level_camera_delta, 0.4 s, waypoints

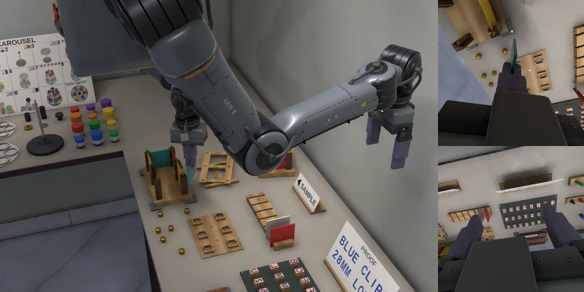R 352 667 1005, 0 100 0, 29 0 -96, 94. L -105 872 1282, 0 100 0, 97 0 -24, 3. Base. Camera 1035, -1 54 84, 100 3 0

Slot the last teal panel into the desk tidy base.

R500500500 L392493553500444500497 B500500500
